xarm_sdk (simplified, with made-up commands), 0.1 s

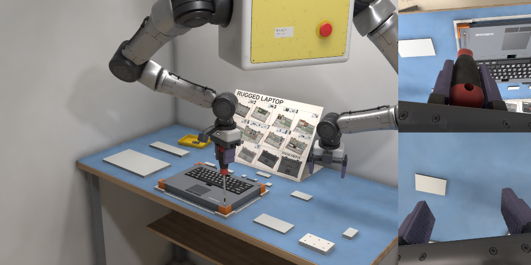R 172 -282 120, 14 -11 -98, -62 -79 0, 94. L 204 81 208, 1 1 -100, 96 27 1, 31. Base. Camera -1161 608 829, 89 -29 -34, -31 -95 -1
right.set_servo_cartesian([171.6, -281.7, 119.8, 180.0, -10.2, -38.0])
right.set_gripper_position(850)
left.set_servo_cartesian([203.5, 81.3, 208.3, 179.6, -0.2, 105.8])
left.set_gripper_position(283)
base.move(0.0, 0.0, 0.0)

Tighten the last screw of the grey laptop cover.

right.set_servo_cartesian([171.7, -281.8, 119.8, 179.9, -10.2, -37.9])
left.set_servo_cartesian([202.8, 80.3, 210.1, 179.8, 0.2, 136.0])
left.set_gripper_position(201)
base.move(-0.1, 0.0, 0.0)
